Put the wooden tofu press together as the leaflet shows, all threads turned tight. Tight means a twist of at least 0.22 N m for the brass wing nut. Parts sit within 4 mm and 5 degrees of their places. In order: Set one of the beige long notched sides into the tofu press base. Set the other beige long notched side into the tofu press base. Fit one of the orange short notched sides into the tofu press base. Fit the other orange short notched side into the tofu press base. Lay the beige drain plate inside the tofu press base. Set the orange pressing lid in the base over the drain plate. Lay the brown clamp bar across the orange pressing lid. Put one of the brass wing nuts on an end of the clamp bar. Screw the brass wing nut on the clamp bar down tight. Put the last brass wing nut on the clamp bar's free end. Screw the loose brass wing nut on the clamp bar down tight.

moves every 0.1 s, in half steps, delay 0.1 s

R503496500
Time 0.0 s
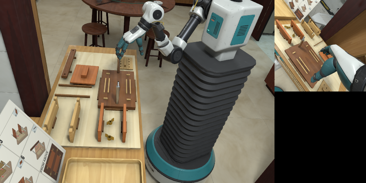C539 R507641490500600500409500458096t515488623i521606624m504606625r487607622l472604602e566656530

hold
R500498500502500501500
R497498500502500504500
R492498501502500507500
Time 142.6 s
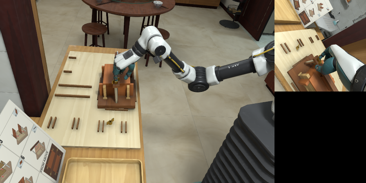C539 R498649453491598516410498457016t515528625i514574626m506544575r490540566l479539560e586649462

R497482492i497516499
R498488496i501494500
Ri503480500
Ri503479500
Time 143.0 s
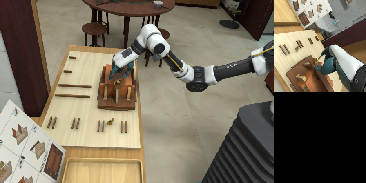C539 R497647451491598516410498456024t515528625i512589626m506544575r490540566l479539560e585648461

R506496500
Ri500493500
hold
R501498498500492500500
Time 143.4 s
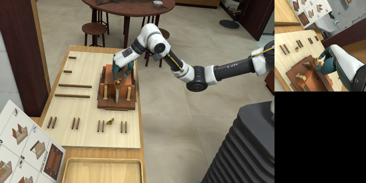C539 R498646452490598516410498457013t515528625i515568626m506544574r490540566l479539560e585648461

R501498498502482501500
R502498501502472501500
R502500501503464503500
R502500501503460503500
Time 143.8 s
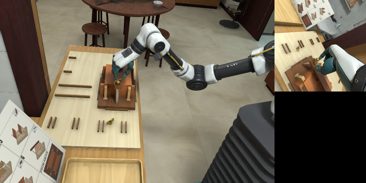C539 R497647452488598515417498445013t515528625i515567626m506544574r490540566l479539560e585646465

R500500500503458503500
R500500500503456503500
R500500500503456503500
R502500501503456503500
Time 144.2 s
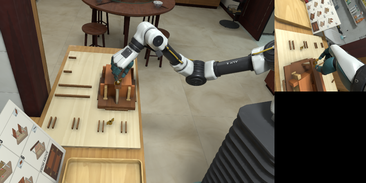C539 R497647452483598514433499426013t515528625i515567626m506544574r490540566l479539560e585644468

R502500501502458501500
R502502501502458501500
R500500500503458503500
R500500500503458503500
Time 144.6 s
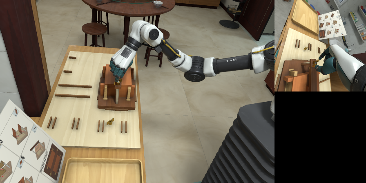C539 R496649453478597509461500408013t515528625i515567626m506544574r490540566l479539560e582639470

R500500500502462504500
R502504501500470503500
R503510503502480501500
R503516500
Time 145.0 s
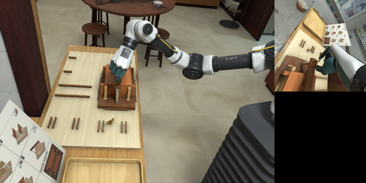C539 R495650453474596504484500401013t515528625i515567626m506544574r490540566l479539560e580636469

R504522498
R504518498
R501508498500500500500
hold
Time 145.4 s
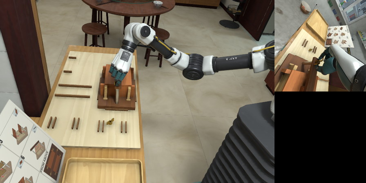C539 R496653453474597504486501401013t515528625i515567626m506544574r490540566l479539560e581637469

hold
hold
R504494498
hold
R504494498500512500500
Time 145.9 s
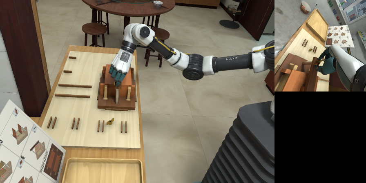C539 R495654453474597504486501401013t515528625i515567626m506544574r490540566l479539560e580637469

R503494497500526497500
R503494497500538497500
R500494497500542497500
R500496497498542499500
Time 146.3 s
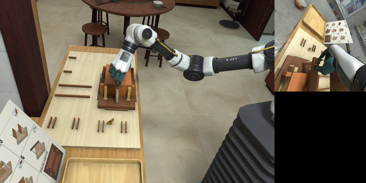C539 R495653453477597508468501405013t515528625i515567626m506544574r490540566l479539560e583640469

R500496497497542497500i500500499
R498496499498542499500
R497496500500544497500i499499499
R497496500498542499500t504503499
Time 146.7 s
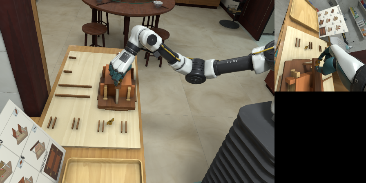C539 R495653452482598513443500418015t512526625i516567625m506544575r490540566l479539560e585644468

R499496502498544499500
R497496503498544499500t505504499i498498499
R499496504498544499500t505507499i499497499
R499496504498544499500t505515497i500489497m500500497r500500498l500500498
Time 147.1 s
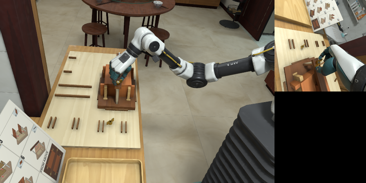C539 R495653452488598515423500436016t511525624i516567625m506544575r490540566l479539560e586647464

R499494504498544499500t505524493i502480493r500500497
R500494506500534500500t507533488i504471488m500500497l501500497
Rt508529489i503472489m500500497r500500497l501501497
Rt509519493i503480492m500500497r500500497
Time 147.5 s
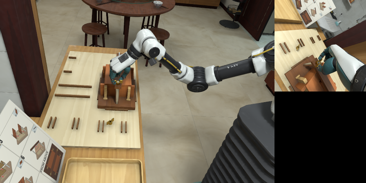C539 R495653452492599515411499455004t508535622i516563624m506544572r490540563l479539558e586649461

R503496508503504500500t510514496i503484495m500500497l501500498
Rt509506499i500490497m500500497r500500497l500500498
R505496504504500498500t508503500i499493498
R505498504504486498500t508498501i498498499m500500501r500500501l500500501
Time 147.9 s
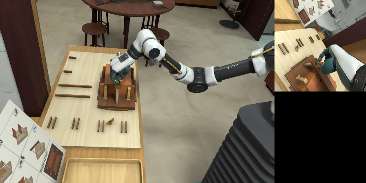C539 R495653452492599515410499457000t507538621i518560624m506544567r491540560l479540554e586649461

R505498504503474500500t508490503i498506501m500500502
R506498505503468500500t508486503i498510501m500498505r499501505l500499505
R506498502503468500500t508485503i498512501
R504498501500466500500t506489501i498510501m500499504r499501503l500500504
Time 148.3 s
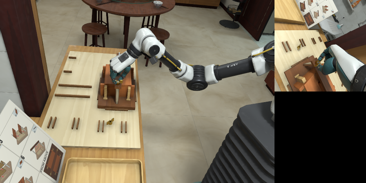C539 R495653453490598515417500445008t512531623i517563624m506543569r490540562l479539556e586647464

R503490497500470500500t501496501i498506501r500500502
R502468494t499500500i499500500m500501501
R502456491500500500500t498507500i500495500m500501501
R503470484497520500500t499507500i501494500
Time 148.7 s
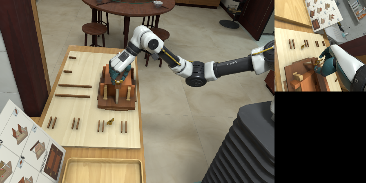C539 R495650453488598513428500430021t516522625i514573625m506542573r490541566l479539560e583643465

R501496477494534500500i501495500m500501501
R501512474494540500500t500504500i500495500
R498514475494542500500t500506499i500493499l500500499
R498518475496542499500t503521494i503480494m500500498r500500498l500500498
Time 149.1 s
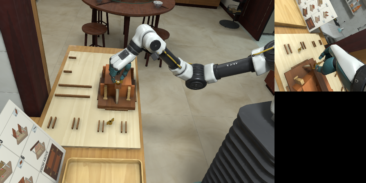C539 R495649449490599512415498448012t513528624i515566626m506543574r490541566l479539560e584647459

R498522472496542499500t506534485i506468485m500500497r500500497l501500497
R498516475496542502500t500496501i499504501m500500499r500499500l501500500
R501514474496542502500m500500502r500500502
R501512474496542502500t499487503r500500502l500500502
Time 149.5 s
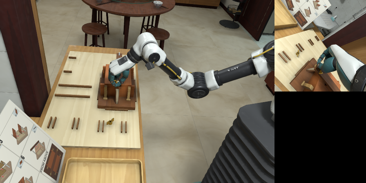C539 R494653444494599511405497470000t515542621i517552622m506543572r490540564l479539558e585651451

R501512474494542500500r500500501
R498512475496542499500
R498512475496540499500t501500500
R499514473497540500500
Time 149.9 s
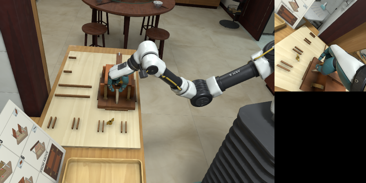C539 R494657439497600508400497502009t514530624i515563625m506543574r490540566l479539560e585653438

R501514474496542502500
R500514476496542502500
R500514476494542500500
R500514476496540499500
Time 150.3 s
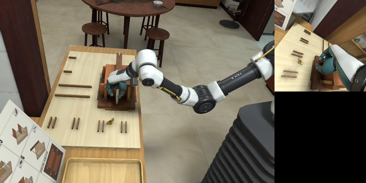C539 R493660434498600506405497530008t515530624i515563625m506543574r490540566l479539560e586653429

R501514474496540499500
R501518474497542500500
R500528476496540502500
R500552479496534502500
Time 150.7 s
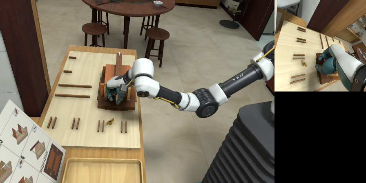C539 R493664430500600503417498556008t515530624i515563625m506543574r490540566l479539560e585651422

R502574486497526500500
R502578491
R501556498500506500500
R503528500
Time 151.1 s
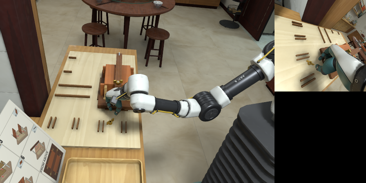C539 R492678427500600501426499568008t515530624i515563625m506543574r490540566l479539560e587653420

R504508498
hold
hold
R503512500499500502500
